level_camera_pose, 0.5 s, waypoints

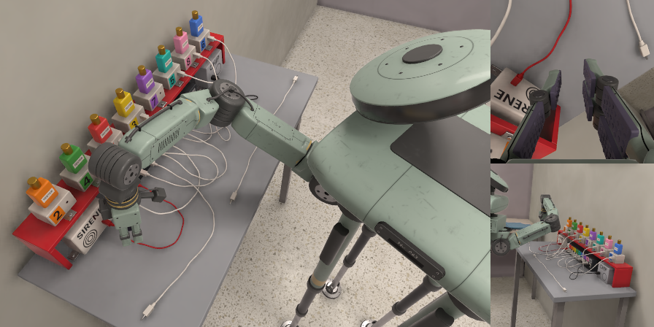R -269 748 361, -14 99 -5, 35 0 -94, 25. Base. Camera 894, 0 80 60, 100 0 0
R433687340486599495535500406025 B500500500

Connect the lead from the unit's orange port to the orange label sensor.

R441698315490599488574500433051
